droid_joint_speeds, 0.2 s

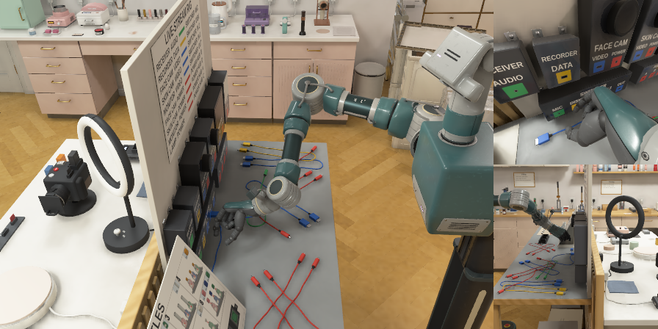R joints 97 26 -120 108 -150 68 -18, 609 7 105, 42 47 -78, 75 -66 1, 18, tips 15 24 124, 15 71 125, 6 43 74, -10 40 66, -21 39 59. Torso joints 731. Base. Camera 434 865 972, 9 -81 -58, -100 -9 -3

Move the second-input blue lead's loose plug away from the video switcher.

[-0.02, -0.12, -0.03, -0.28, -0.02, -0.69, -0.50, 0.81, 0.000, 0.000, 0.000, 0.000, 0.000, 0.000, 0.000, 0.000, 0.000, 0.000, 0.000, 0.000, 0.000, 0.000, 0.000, 0.003, 0.000, 0.000, 0.00]
